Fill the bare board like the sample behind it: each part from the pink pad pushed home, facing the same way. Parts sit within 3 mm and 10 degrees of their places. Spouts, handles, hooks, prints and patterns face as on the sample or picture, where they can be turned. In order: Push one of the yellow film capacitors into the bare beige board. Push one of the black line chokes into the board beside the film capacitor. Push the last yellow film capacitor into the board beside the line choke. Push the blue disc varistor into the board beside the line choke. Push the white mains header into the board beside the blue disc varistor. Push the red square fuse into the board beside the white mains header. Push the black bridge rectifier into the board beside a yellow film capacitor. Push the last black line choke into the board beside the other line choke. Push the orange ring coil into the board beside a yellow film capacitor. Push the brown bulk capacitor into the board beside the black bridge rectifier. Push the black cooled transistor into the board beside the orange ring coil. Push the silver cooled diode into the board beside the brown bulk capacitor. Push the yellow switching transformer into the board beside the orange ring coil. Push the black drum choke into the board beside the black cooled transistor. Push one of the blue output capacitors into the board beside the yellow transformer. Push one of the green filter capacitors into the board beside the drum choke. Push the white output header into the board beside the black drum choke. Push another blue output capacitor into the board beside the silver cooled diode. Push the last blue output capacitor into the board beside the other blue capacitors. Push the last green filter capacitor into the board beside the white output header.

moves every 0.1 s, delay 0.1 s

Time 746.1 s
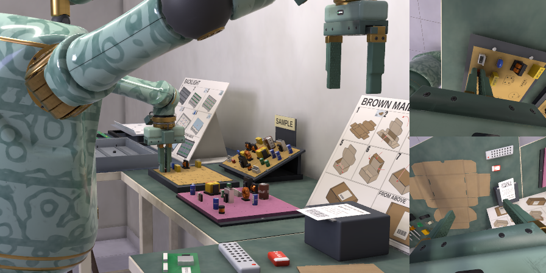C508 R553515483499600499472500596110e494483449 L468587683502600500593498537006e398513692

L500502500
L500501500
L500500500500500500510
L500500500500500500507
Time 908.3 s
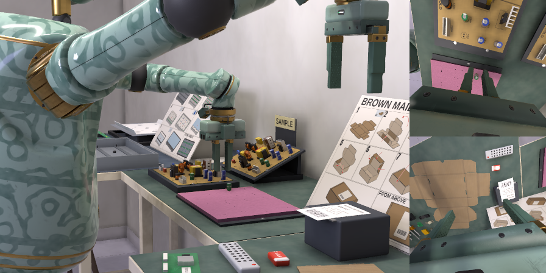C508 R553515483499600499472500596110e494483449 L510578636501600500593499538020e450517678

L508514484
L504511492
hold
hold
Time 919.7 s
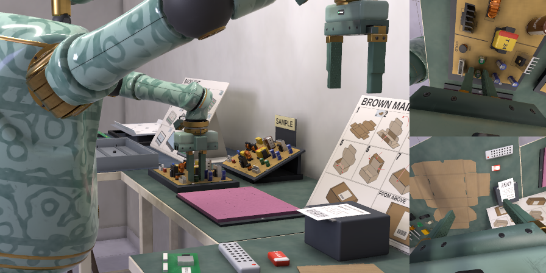C508 R553515483499600499472500596110e494483449 L491586650501600499593499536016e429521688

L500499500
L500496500
L500492501
L498485504
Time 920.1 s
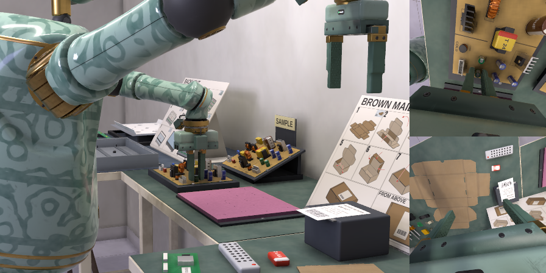C508 R553515484499600499472500596110e494483449 L491585650501600499593500537016e429520689

L495478508
L491474518
L487473529
L483473538
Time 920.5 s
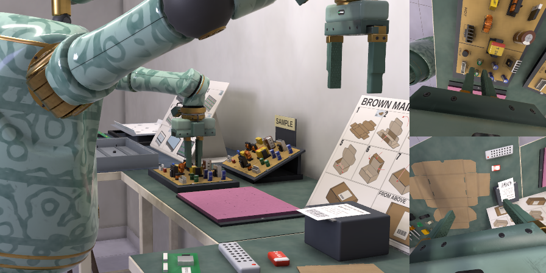C508 R553515483499600499472500596110e494483449 L487575657501600499593499537016e422515691

L481473543
L480474545
L480475545
L480480544
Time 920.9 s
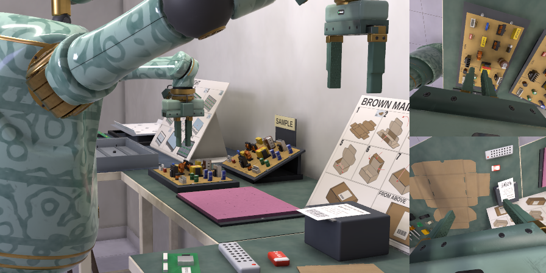C508 R553515484499600499472500596110e494483449 L481565674501600499593499537016e411512693

L480486545
L480493545
L481498543501500500540
L483500537501500500540
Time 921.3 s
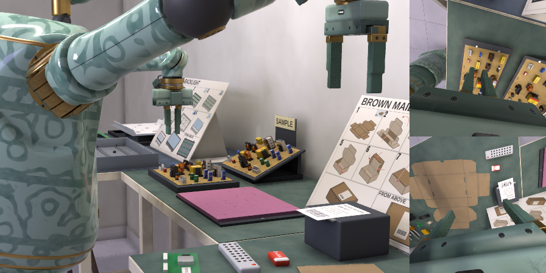C508 R553515484499600499472500596110e494483449 L471560695501600499593499537022e399511693

L486500530501500500538
L491499519
L496499509
L499500503
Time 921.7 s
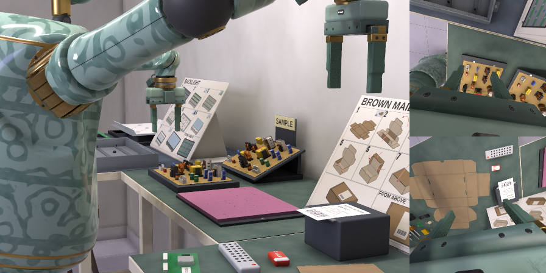C508 R553515484499600499472500596110e494483449 L468560704501600500593499537060e396511692

hold
hold
hold
hold
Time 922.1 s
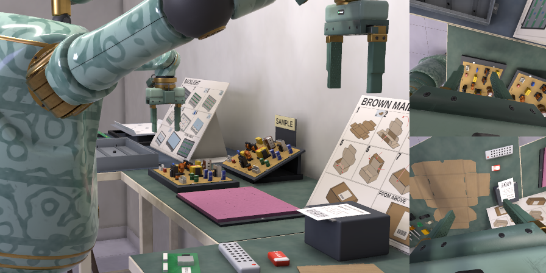C508 R553515484499600499472500596110e494483449 L467560704501600500593499537060e396511692

hold
hold
hold
hold
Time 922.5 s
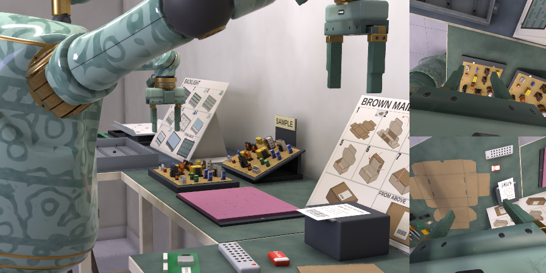C508 R553515484499600499472500596110e494483449 L467560704501600500593499537060e396511692

done
